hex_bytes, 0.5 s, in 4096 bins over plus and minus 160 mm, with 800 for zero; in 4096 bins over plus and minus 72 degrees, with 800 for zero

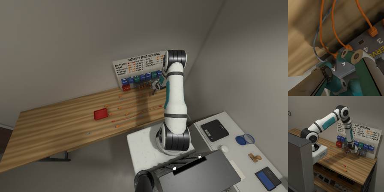R 116 864 736, -16 75 64, -18 -66 73, 38, tips 0 28 100, 15 -5 147, 16 22 108, -15 20 107, -16 -5 147. Camera 950, 0 83 56, 100 0 0

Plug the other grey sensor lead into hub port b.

A8D56D5647FD68F998C27800800800800800800800800800800800800800800800
